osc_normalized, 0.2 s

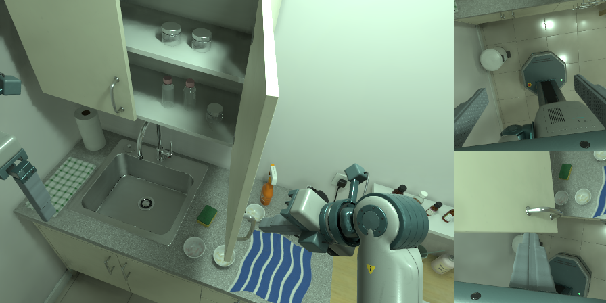R 574 -327 1676, 24 52 -82, -2 -84 -54, 0. L 426 115 1727, 0 0 -100, 0 -100 0, 128. Camera 247 -283 2216, 66 13 -74, 30 -95 11

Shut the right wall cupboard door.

[0.265, 0.048, -0.054, 0.147, -0.074, -0.022, 1.00, 0.004, -0.003, -0.001, 0.000, 0.000, 0.000, -1.00]
